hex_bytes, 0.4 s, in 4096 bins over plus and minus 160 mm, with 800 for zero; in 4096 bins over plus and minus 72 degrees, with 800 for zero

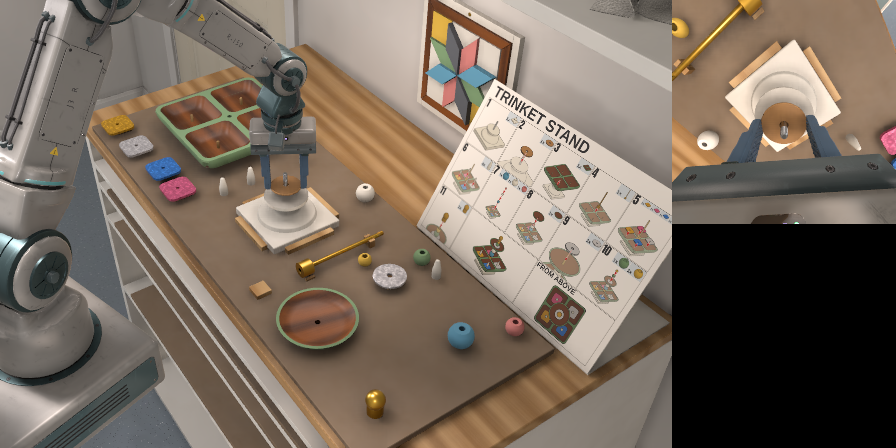R -90 892 1166, 0 100 0, -100 0 -4, 53. Base. Camera 995, 0 65 76, 100 0 0

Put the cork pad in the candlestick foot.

8038018AE8008008009CC800800800
